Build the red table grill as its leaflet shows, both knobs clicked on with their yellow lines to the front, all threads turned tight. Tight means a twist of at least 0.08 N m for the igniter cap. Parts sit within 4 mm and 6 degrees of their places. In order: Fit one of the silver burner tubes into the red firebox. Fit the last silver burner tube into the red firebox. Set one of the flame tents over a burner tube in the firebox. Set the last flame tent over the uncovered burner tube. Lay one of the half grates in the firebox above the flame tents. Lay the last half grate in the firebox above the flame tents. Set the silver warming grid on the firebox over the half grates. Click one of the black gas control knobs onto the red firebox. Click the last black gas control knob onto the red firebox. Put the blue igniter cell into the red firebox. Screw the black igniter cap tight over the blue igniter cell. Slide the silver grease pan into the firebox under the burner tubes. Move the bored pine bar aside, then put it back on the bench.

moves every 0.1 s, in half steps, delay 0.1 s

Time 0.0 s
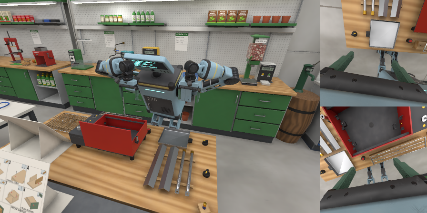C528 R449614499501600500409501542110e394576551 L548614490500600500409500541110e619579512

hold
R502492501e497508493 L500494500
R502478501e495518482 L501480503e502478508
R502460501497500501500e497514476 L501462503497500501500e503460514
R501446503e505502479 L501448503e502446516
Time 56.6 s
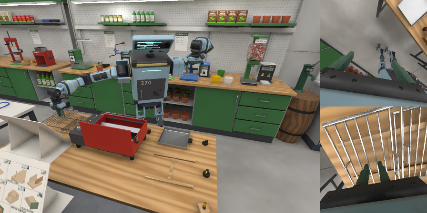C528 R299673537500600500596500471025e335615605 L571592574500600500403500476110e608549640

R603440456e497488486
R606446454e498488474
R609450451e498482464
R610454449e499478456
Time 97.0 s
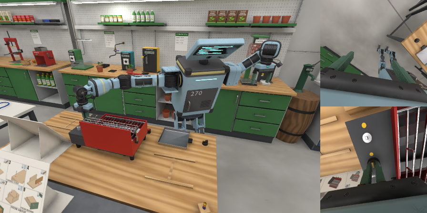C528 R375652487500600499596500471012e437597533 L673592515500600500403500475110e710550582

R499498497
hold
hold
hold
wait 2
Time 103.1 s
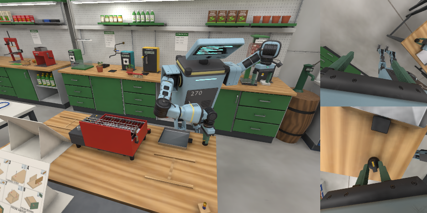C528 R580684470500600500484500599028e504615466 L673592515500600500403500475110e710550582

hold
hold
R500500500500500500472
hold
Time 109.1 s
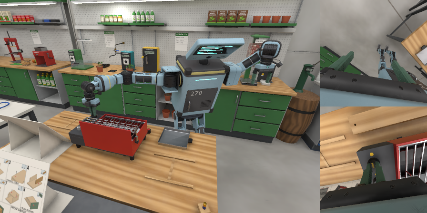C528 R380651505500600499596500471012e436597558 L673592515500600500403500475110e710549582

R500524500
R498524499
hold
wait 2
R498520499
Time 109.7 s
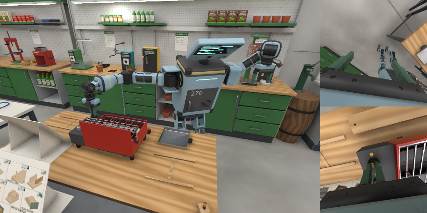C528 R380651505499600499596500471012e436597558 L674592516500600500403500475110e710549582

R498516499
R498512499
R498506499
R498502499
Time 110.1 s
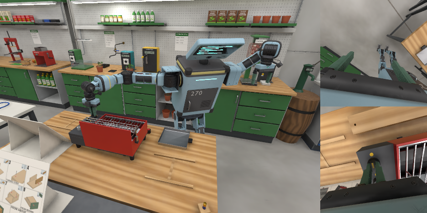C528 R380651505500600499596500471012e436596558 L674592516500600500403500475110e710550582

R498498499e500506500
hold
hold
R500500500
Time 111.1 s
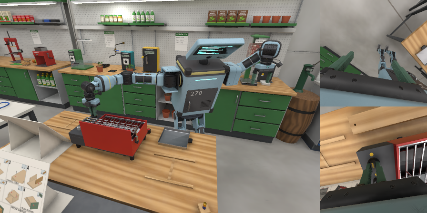C528 R380651505500600499596500471021e436597558 L673592515500600500403500475110e710550582

hold
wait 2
R500486500
R499468497500500500508
R508448484
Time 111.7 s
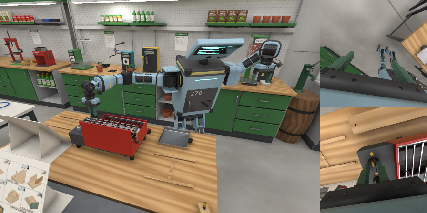C528 R380649505500600499596500471026e436597558 L673592515500600500403500475110e710550582

R520434470502498501500
R533422455502496501500e497484476
R541414443501494498500e498476467
R541418441501494498500e500460464
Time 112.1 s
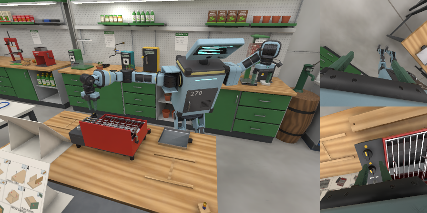C528 R385634498500600500596500473032e436593555 L673592515500600500403500475110e710550582

R539430447500494500500e501452467
R530452460500494500500e504460476
R518470474e504472483
Re503484492
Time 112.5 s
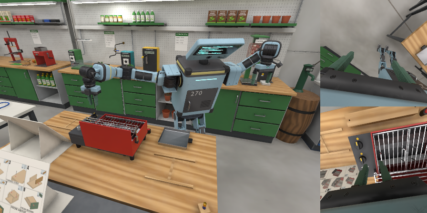C528 R392621487500600500597500478032e437584549 L673592515500600500403500475110e710550582

R502498497
R500500500
hold
B499501501
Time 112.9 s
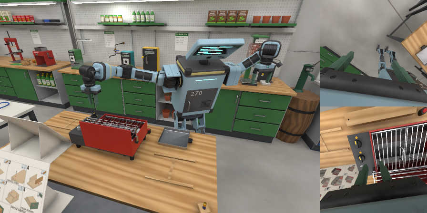C528 R393620486500600500597500478032e437582548 L673592515500600500403500475110e710550582

B492505511
B480511529
B468516544
B463519550
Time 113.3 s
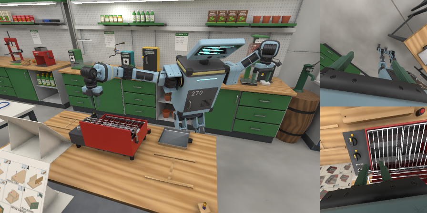C528 R399621481500600500599500483032e439582546 L678592525500600501405501469110e710550591

B467517545
B479512529
B494504513
B508500508
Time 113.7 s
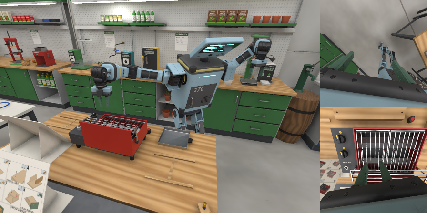C528 R413619478500600499600500494032e446582544 L685592553500600499409500459110e710550623

B515499511
B512500510
hold
B500500501
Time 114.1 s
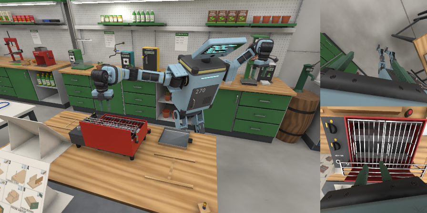C528 R418620466500600500600500497032e449582536 L688592549500600501410500457110e710550622

B500500501
B502500503
B504500504
B505500505
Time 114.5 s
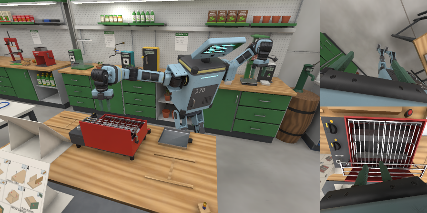C528 R418620466500600500600500497032e450582535 L687592550500600500410500456110e710550622

B505500506
B506500507
B507501507
B508501508
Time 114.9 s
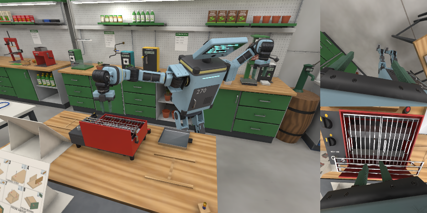C528 R421620461500600500600500499032e451582531 L689592550500600500411500454110e711550622

B508500509
B509500509
B510500509
B510500510
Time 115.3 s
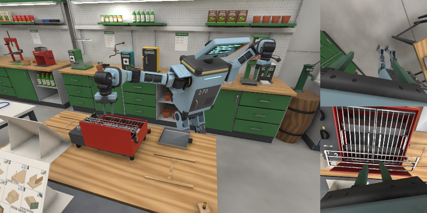C528 R427620453500600500600500502032e455582524 L692592549500600500412500452110e711550623

B510500511
B510501511
B511501511
B511500511
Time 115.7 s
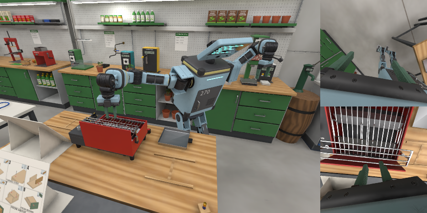C528 R433620444500600500600500505032e459582516 L695592549500600500414500449110e712550623

B511500511
B511500511
B510501511
B510501511
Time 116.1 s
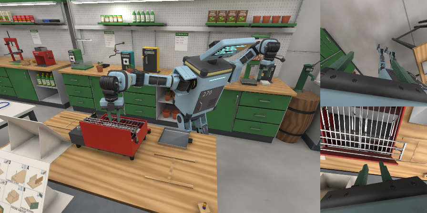C528 R440620435500600500600500508032e463582508 L698592548500600500416500446110e713550623

B510500511
B510500510
B509500510
B509500509
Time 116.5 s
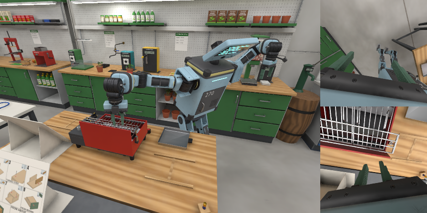C528 R447620427500600500599500512032e468582500 L702592548500600500417500444110e714550623

B508500508
B507501507
B507501507
B506500507
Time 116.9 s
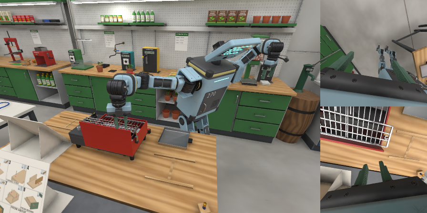C528 R452620420500600500599500514032e471582494 L704592548500600500419500442110e714550623

B505500506
B504500504
B504500503
B503500503
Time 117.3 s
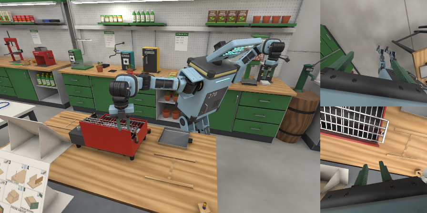C528 R456620416500600500599500516032e474582490 L705592548500600500420500441110e714550623

hold
hold
hold
hold
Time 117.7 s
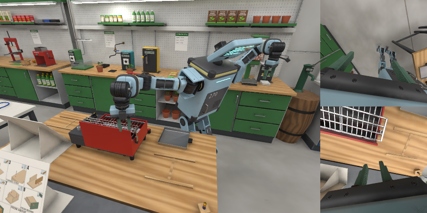C528 R457620415500600500599500516032e475582489 L706592548500600500420500440110e715550623

hold
hold
hold
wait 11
R509506494500492500500
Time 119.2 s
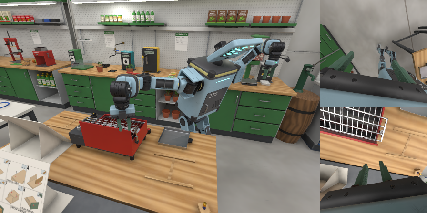C528 R457620415500600500599500516032e475582489 L706592548500600500420500440110e715550623

R523512487502482501500
R543522476504466501500
R560532466504450501500
R574540456506438502500
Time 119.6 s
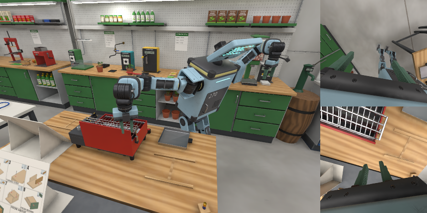C528 R462623413500600501596500530032e476583486 L706592548500600500420500440110e715550623

R580544450505432503500
R583546450505430503500
R584546451505430503500
R581544451504430505500
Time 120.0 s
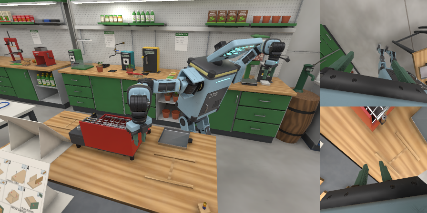C528 R479632403496600504570500572032e480587477 L706592548500600500420500440110e715550623

R583544450501430506500
R581544449501432506500
R582544447501430506500
R582546447501430506500
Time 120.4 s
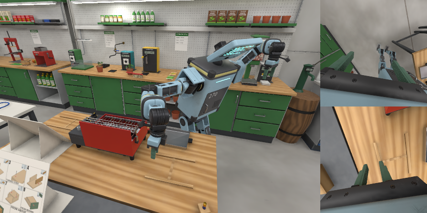C528 R496642392490599503525500597032e486594466 L706592548500600500420500440110e715550623

R584546448500430507500
R584544448498430506500
R583544445497430505500e550528459
R583544445497430505500
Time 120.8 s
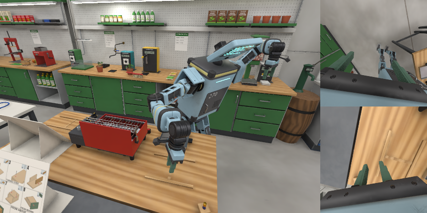C528 R515651381485599496472499596032e497603455 L706592548500600500420500440110e715550623

R585544446497430505500
R587546448495430504500
R585544446493432503500
R578540449493436503500
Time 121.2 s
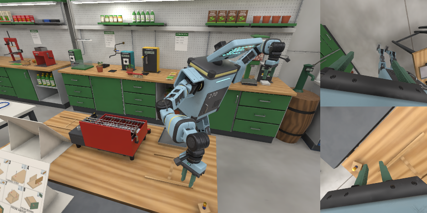C528 R533661369487598486427500569032e509609447 L706592548500600500420500440110e715550623

R571536456495442504500
R550526469496458502500
R530516481497476501500
R513506492497490501500
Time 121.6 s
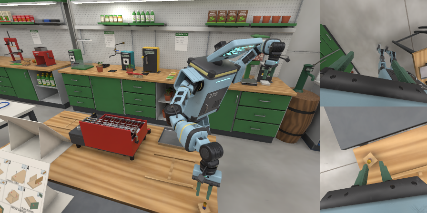C528 R548669360492597479406500534032e521614442 L706592548500600500420500440110e715550623

hold
hold
R500502500500500500500
hold
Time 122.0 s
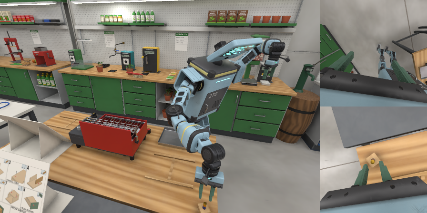C528 R550670359493597477404500529032e522614442 L706592548500600500420500440110e715550623

R499508497
R501514496
R503526492498500499500
R503532492
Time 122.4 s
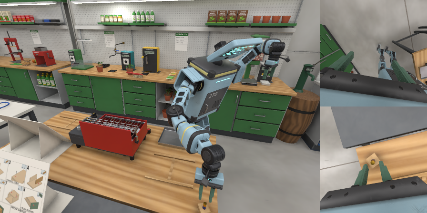C528 R550671358493597477404500529032e523615441 L706592548500600500420500440110e715550623

R501530496
R499520497
R499510497
hold
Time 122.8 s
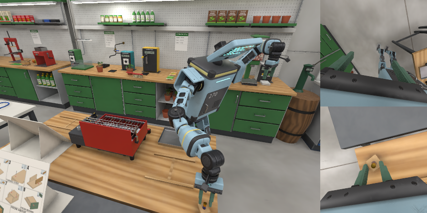C528 R550677357493597477404500529032e525617441 L706592548500600500420500440110e715550623

R500500500
R500500500500500500468
hold
hold
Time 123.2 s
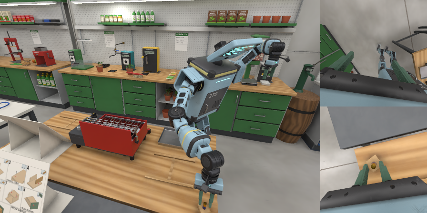C528 R550678357493597476404500529024e525617441 L706592548500600500420500440110e715550623

hold
hold
hold
R500486500
R500470500
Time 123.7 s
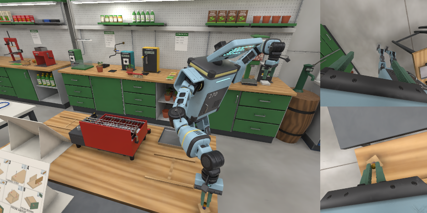C528 R550678357493597476404500529013e525617441 L706592548500600500420500440110e715550623

R501448498
R504430498500504500500
R507408493500510500500
R513394487500516500500
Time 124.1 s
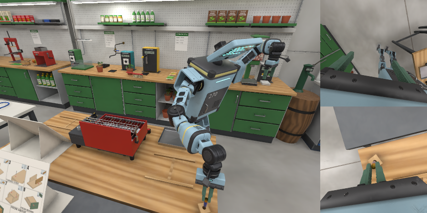C528 R550667356493597476405501530013e524613441 L706592548500600500420500440110e715550623

R518392484500518500500
R517406485502516501500
R513432487502510501500
R508458491499506502500
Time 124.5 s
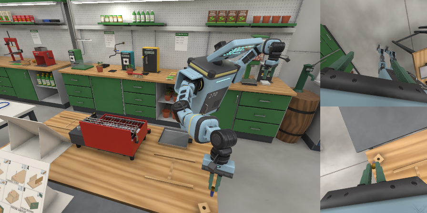C528 R554645354491597478409501541013e532604437 L706592548500600500420500440110e715550623

R503480495
hold
hold
hold
